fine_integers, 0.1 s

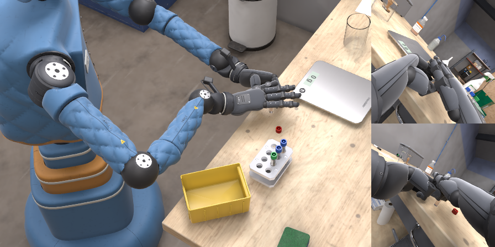R 644 -258 5, 55 8 -83, 83 -16 54, 30, tips 58 103 74, 34 145 94, 6 154 100, -22 144 97. L 652 -265 41, 3 -100 -10, -100 -3 0, 12, tips 16 -31 124, 25 -60 125, 6 -60 125, -13 -40 67. Camera 314 -1375 1409, 5 62 -78, 98 -17 -7
64433,-25841,515,20629,17958,7086,3005,5782,10317,7411,3364,14523,9366,560,15420,9968,-2188,14420,9658,65192,-26494,4052,12988,-12676,11809,1209,1639,-3134,12384,2463,-5977,12525,560,-6007,12519,-1310,-4021,6676

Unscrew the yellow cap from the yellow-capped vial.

64121,-25967,-2350,20981,18168,6771,2808,5785,10317,7407,3365,14432,9300,560,15040,10369,-2218,14418,9656,65382,-26489,4052,13000,-12671,11802,0,1693,-3359,12283,2379,-5484,12510,560,-5570,12505,-1313,-4022,6640
